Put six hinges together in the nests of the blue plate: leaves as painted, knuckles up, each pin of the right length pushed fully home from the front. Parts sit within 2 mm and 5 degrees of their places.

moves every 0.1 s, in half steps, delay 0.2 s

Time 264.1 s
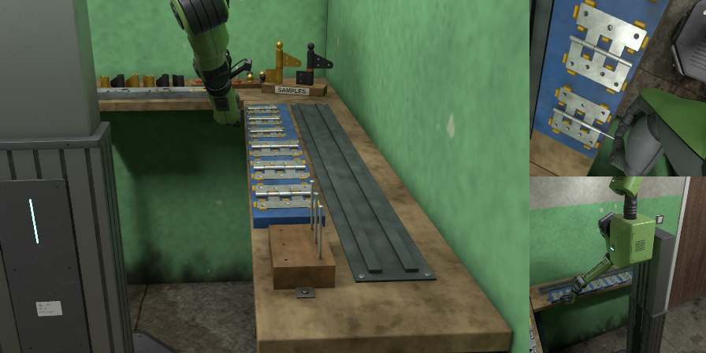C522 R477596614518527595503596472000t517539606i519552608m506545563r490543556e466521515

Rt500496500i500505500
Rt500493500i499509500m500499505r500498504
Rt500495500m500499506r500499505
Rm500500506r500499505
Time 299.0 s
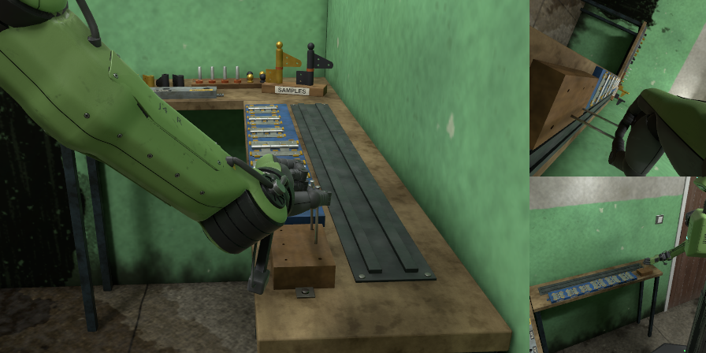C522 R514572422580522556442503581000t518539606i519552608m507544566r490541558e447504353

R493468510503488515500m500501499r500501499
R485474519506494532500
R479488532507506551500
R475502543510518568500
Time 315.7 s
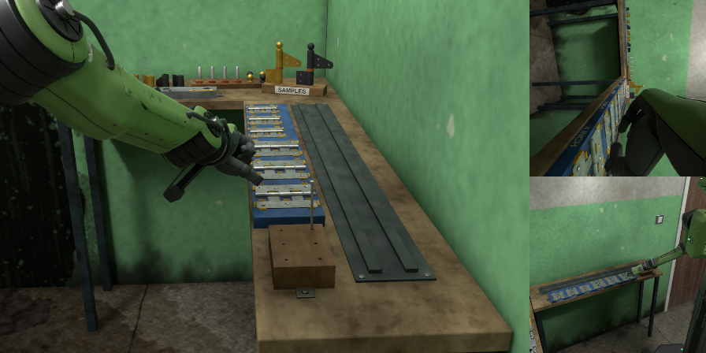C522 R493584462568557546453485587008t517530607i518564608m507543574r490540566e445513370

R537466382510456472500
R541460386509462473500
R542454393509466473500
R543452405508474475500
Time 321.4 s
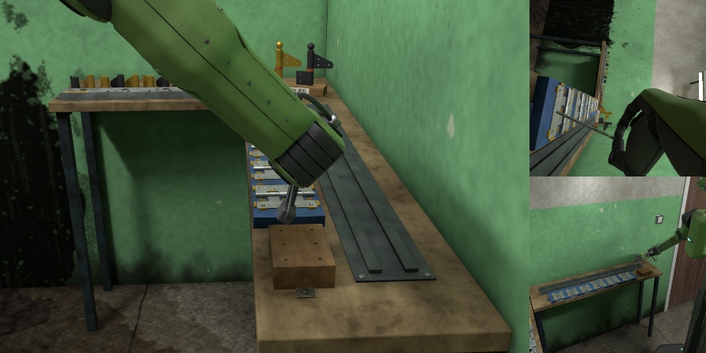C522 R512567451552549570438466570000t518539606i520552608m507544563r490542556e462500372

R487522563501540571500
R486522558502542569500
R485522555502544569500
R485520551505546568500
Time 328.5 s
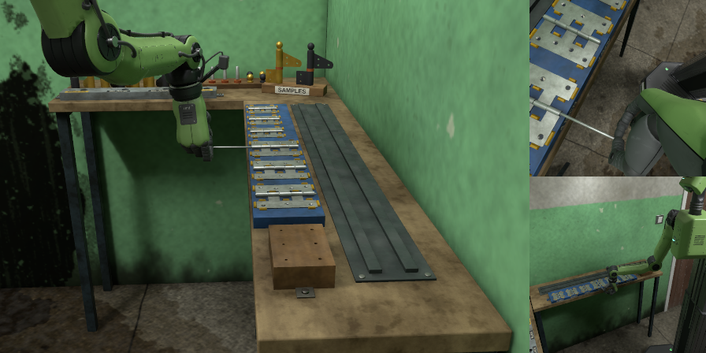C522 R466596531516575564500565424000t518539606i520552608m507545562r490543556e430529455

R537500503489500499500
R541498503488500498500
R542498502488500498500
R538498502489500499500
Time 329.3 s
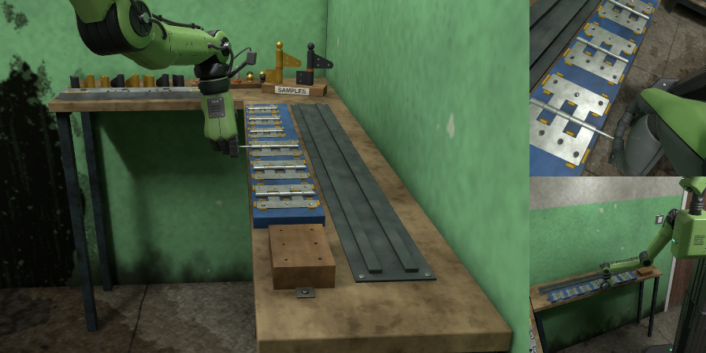C522 R480596532516583553501553415000t518539606i520552608m507545562r490543556e440522467

R503498499
hold
hold
Rt503508495i501491494
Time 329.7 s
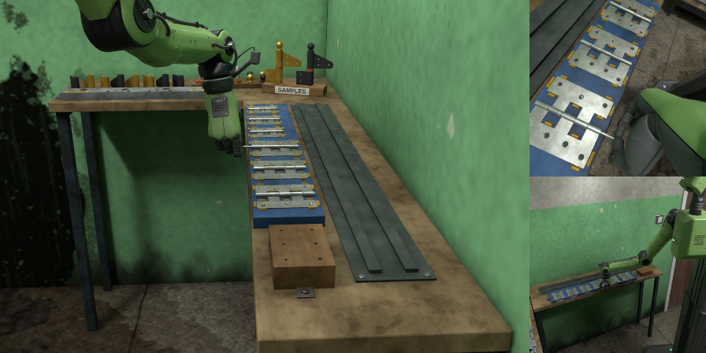C522 R481596532516584552501553415000t518539606i520552608m507545562r490543556e441522467

Rt501503498i500497498
Rt500499500i500501500
Rt499498500i500502500
Rt499496500i500504500
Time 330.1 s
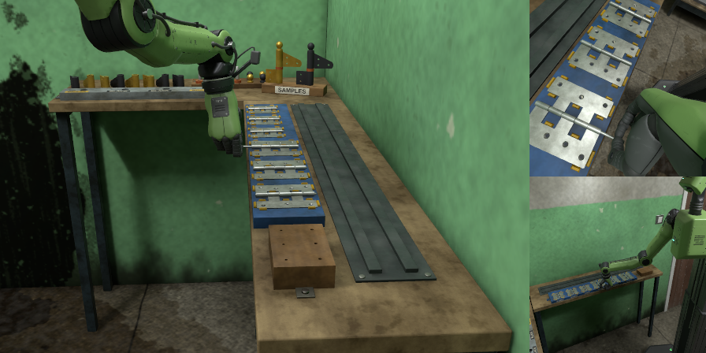C522 R481596532517584552501553415000t518538606i520552608m507545562r490543556e441522467

Rt500494500i500507500m500500501r500499501
Rt500495501i499508500m500499505r500498505
Rt500497500m500498507r500497507
Rm500498507r500498507
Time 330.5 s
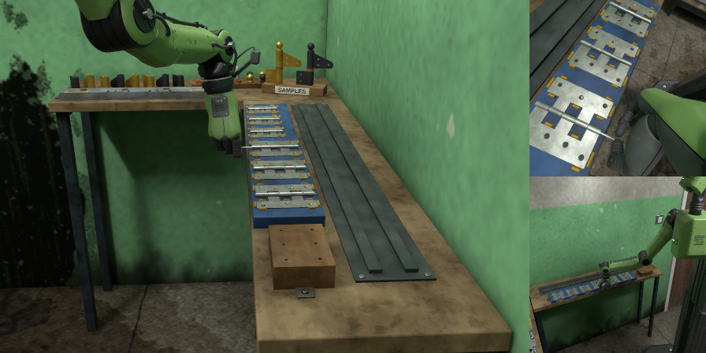C522 R481596532517584552501553415004t518533606i519559608m507545564r490542557e441522467

Ri499501500m499499507r500499505
Rr500500503
R499496497r500500502
R501490494497500501500
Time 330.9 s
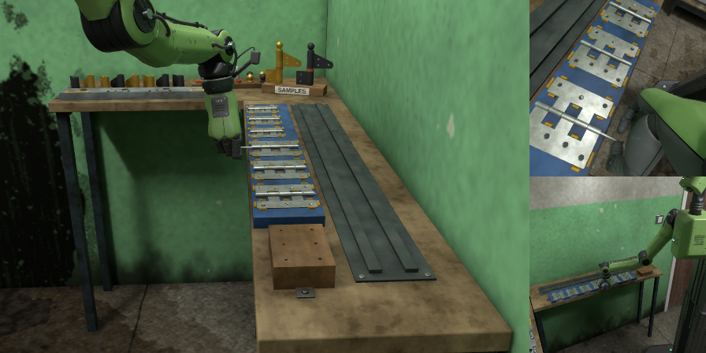C522 R481596532517584552501553415005t518532606i518562608m506543573r490540565e441522467

R501480489496500500500
R500474487496498500500t500504500i501496500m500501501
R498478486496484498500t500505500i501495500
R500482487499466497500i501495500
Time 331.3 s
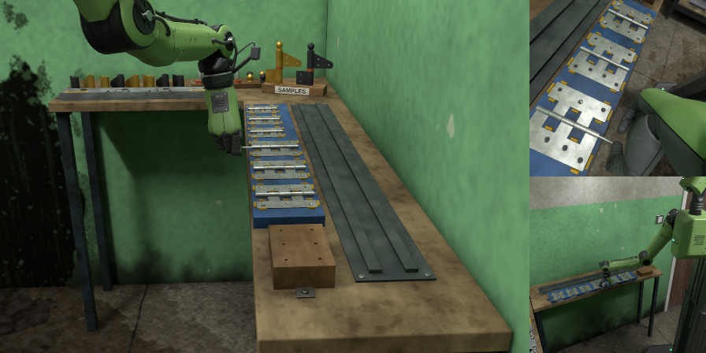C522 R481593530516585550501551414005t518533606i518562608m506543574r490540566e441523465

R504486493500442496500i500495500
R508492497499424493500i500495500
R511496501498418490500t500501500i500495499
R509496505498416487500t500502500i501496499
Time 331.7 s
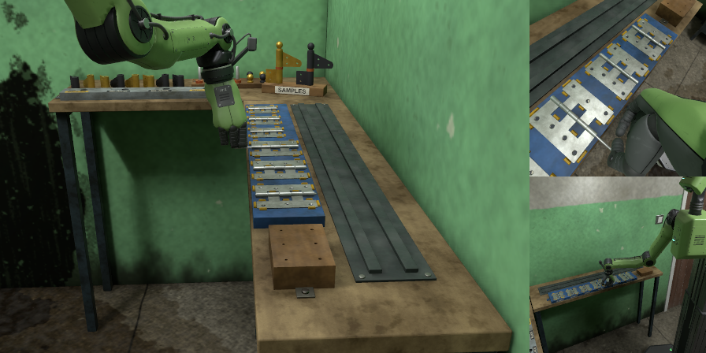C522 R482590528498585552537549421000t518537606i519555608m506544574r490540566e441525457

R507494504496416487500t500503500
R504494502495416484500t500504500i500498500
R501494503494416481500t500504500
R501494503493418478500t500500499
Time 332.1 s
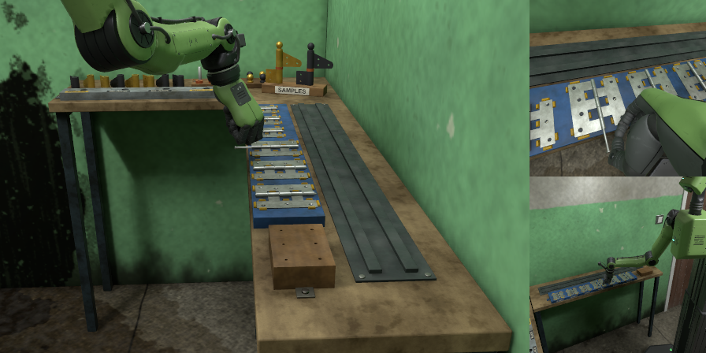C522 R482589528476588541581541459000t518539606i520552608m506544574r490540566e443527451

R501494503494420477500t500502498i500497498m500500498r500500499
R496494503493420474500i501496498m500500497r500500497
R494494503491420470500m500500497
R494496503489422469500t500502499m500500497r500500497
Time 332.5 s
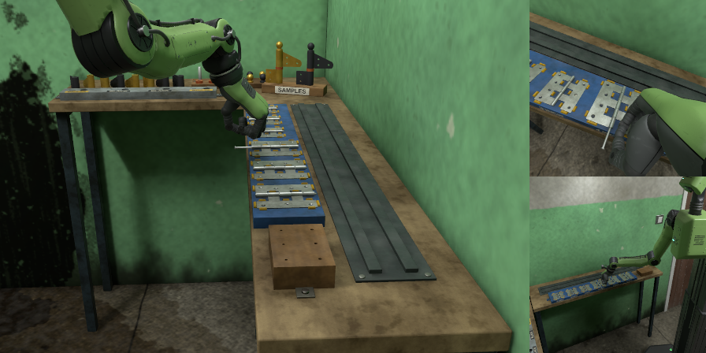C522 R482587528473594520596524513000t517540606i519551608m506544573r490540565e443527446

R492496503490422468500m500500497r500501498
R491498504489424465500r500501498
R489498503490424463500
R487498504489426460500m500500499
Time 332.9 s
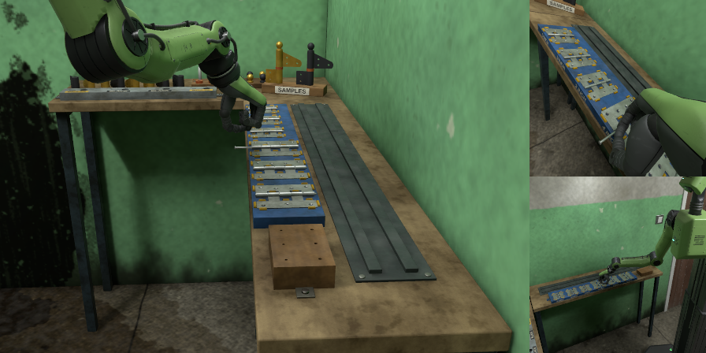C522 R482587528496600499572504570000t517540606i520551608m506544569r490541561e442528442

R487500504488428458500
R486500506487430455500
R486500506488436458500
R486502506489444460500i500498499
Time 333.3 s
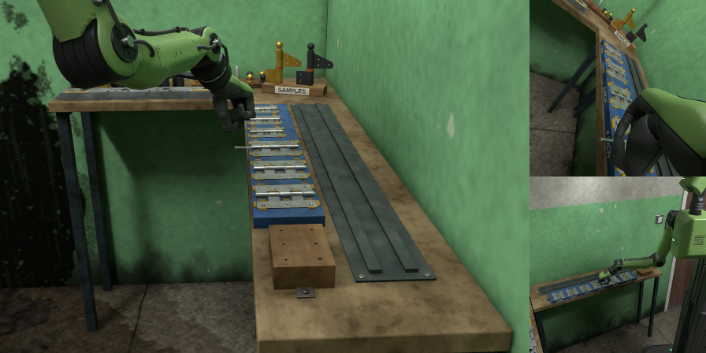C522 R480586529529596497525496597000t517540606i520551608m506544568r490541561e438530439

R488502505490456468500
R492500503491470477500i500499499
R497500501497486489500
R498500499499496497500
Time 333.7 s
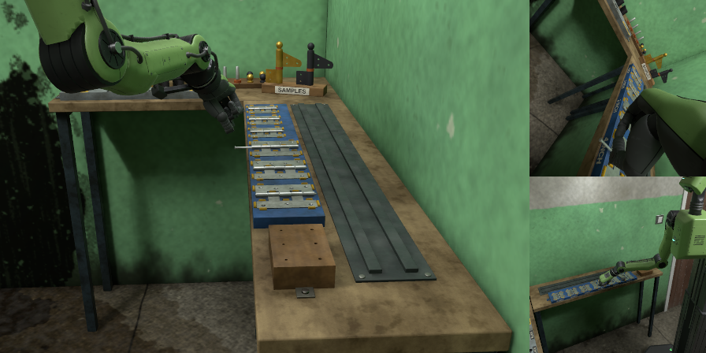C522 R479586530549587502497500600000t517540606i519551608m506544568r490541561e435531437

R500500500t500501499
R499500502
R499502502
R497508501500498500500
R496516500
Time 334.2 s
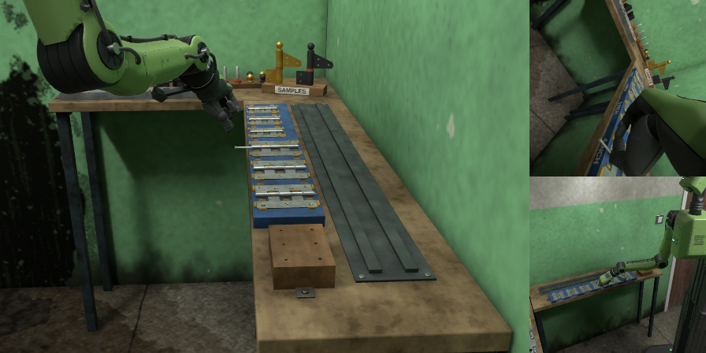C522 R479586530550587502495500600000t517539606i519551608m506544568r490541561e435531437

R493528501500498500500
R493536501500496500500
R496530500t500502499
R500522500
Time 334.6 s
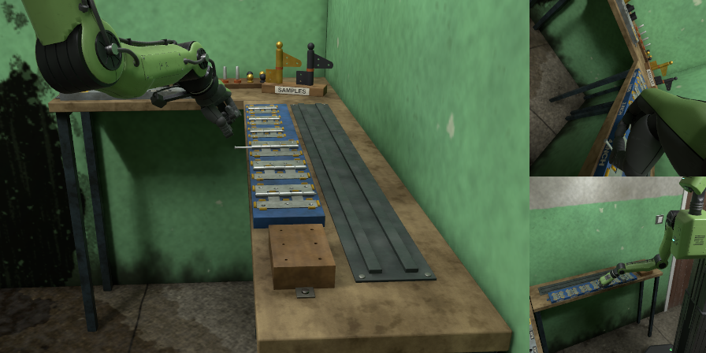C522 R478591530550587503494500600000t517539606i519551608m506544568r490541561e433531438

R506516501i500498499
R509514500500502500500
R513508500
R517500502500504500500
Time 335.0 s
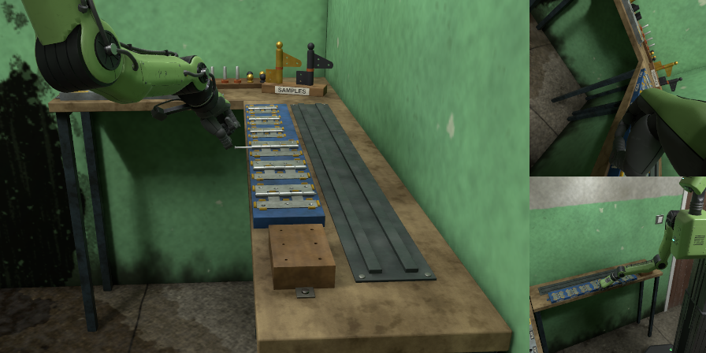C522 R478596530550587503493500600000t517539606i519551608m506544568r490541561e434531440

R523498503500504500500
R526498502500506500500
R527500500500506500500
R527498500500506500500
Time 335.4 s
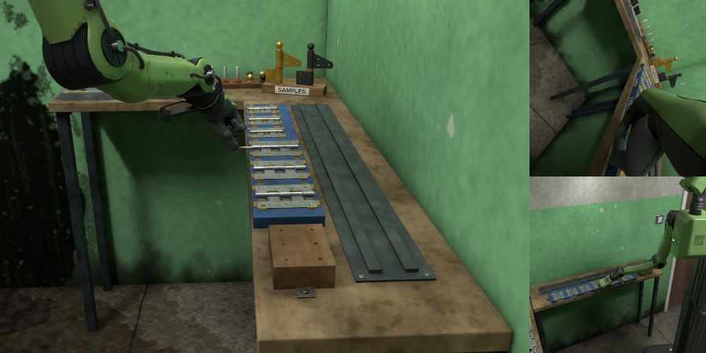C522 R483596531550587502496500600000t517539606i519551608m506544568r490541561e436530442

R521498502
R515500501500502500500
R509498500
R506498501500502500500
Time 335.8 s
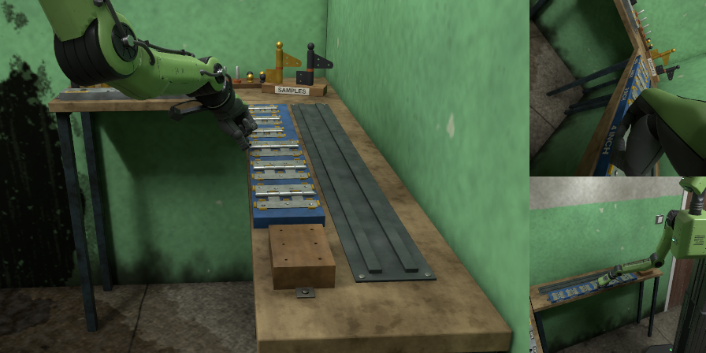C522 R488596531550587500500500600000t517539606i519551608m506544568r490541561e439529443

hold
hold
hold
hold
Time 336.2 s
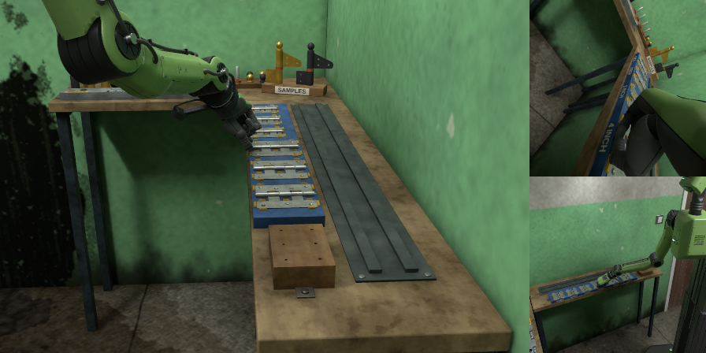C522 R489596531550587500501500600000t517539606i519551607m506544568r490541561e439529444

hold
R501502498
hold
hold
hold
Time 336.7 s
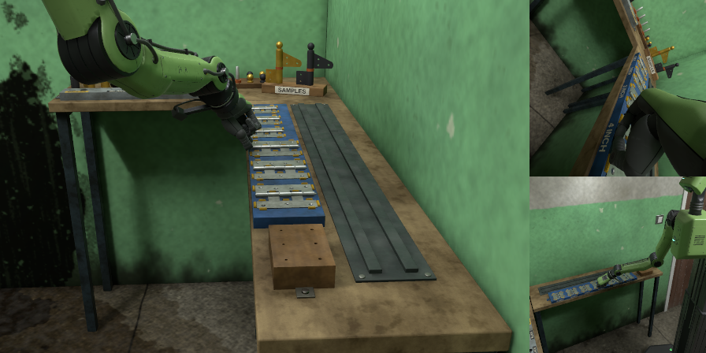C522 R489596531550587500501500600000t517539606i519551607m506544568r490541561e439529444

hold
hold
hold
R496502500
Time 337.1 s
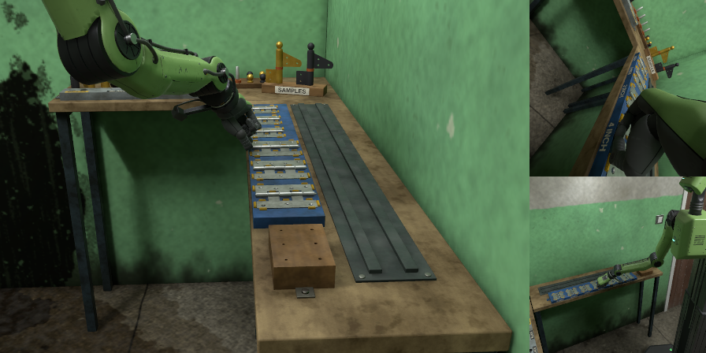C522 R489596531550587499501500600000t517539606i519551607m506544568r490541561e439529444

R491500500500498500500
R485490499i501499499
R482476500503498499500t500501499
R482466500t500494503i499507502m500500501r500500501
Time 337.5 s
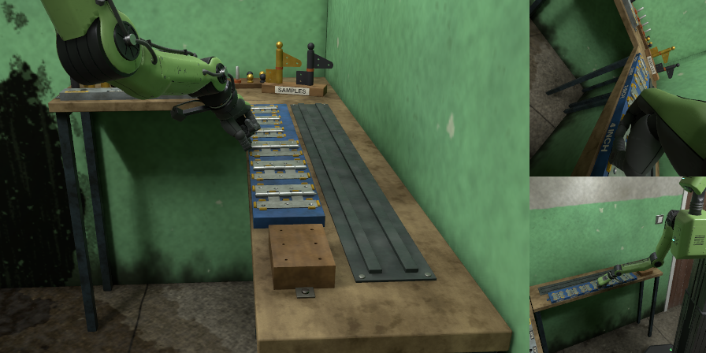C522 R487595531550587500500500600000t517539606i519551607m506544568r490541561e439529442

R482458500500498500500t498481507i497521506m500500504r500499503
R479442498t498473508i497530507m500500506r500499505
R471430491t497479505i496525505
R467424485500498500500t498487501i498514501
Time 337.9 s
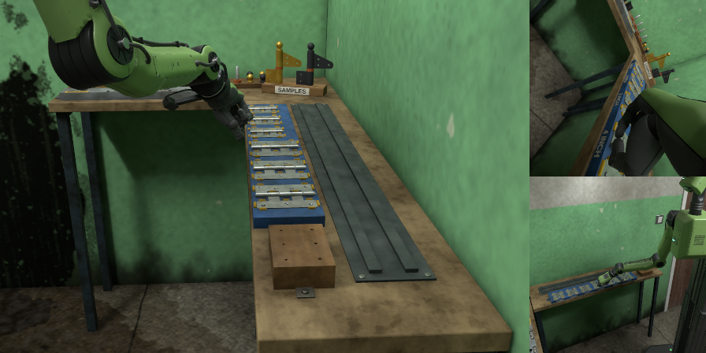C522 R484587530550587501498499600010t516529611i518564612m506544570r490541563e437530438

R465426480t499495500m500500501
R467434481500498500500
R471446482
R479462484498498499500t501500500
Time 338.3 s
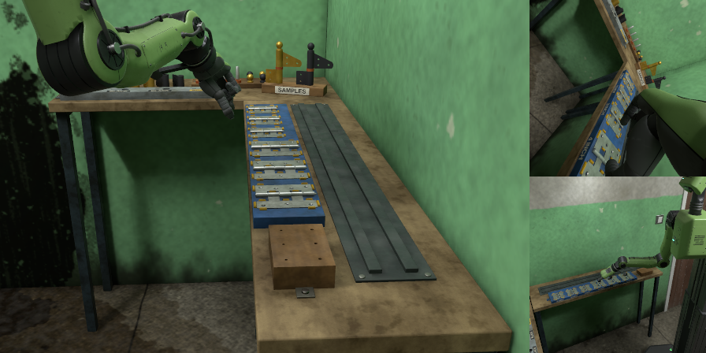C522 R476571527550587502497499600038t514511613i515583614m506544574r490540566e435531431

R486474488
R492486494
hold
hold
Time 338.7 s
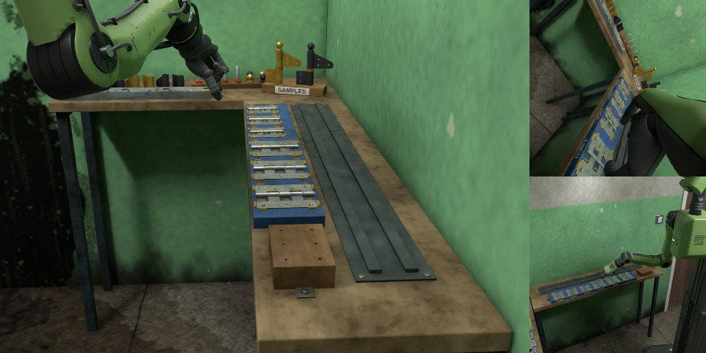C522 R472563524550586502496500600038t515511613i515583614m506544574r490540566e434531429

hold
hold
hold
R499498502500500500500
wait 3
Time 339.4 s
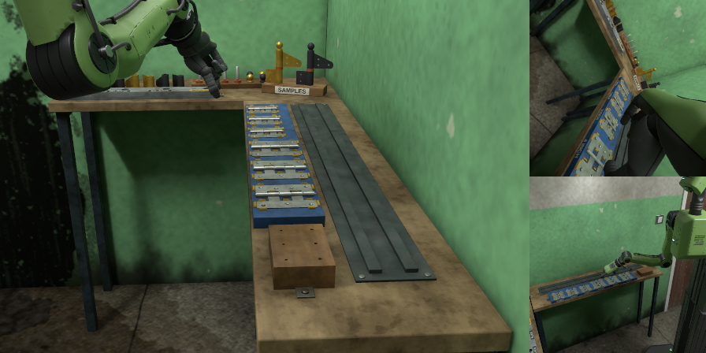C522 R472563524550587502496500600038t515511613i515583614m506544574r490540566e434531429

hold
hold
hold
hold
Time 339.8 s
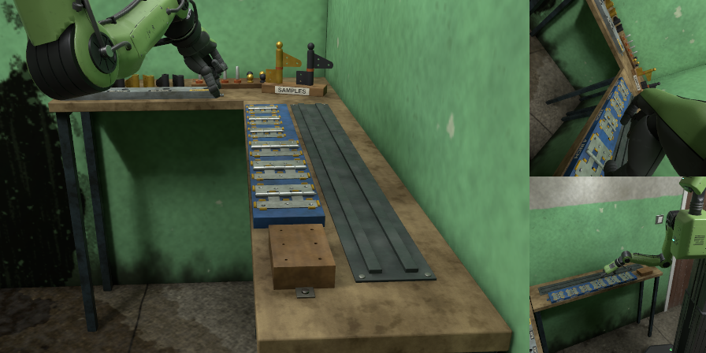C522 R472563524550587502496500600038t515511613i515583614m506544574r490540566e434531429

hold
hold
hold
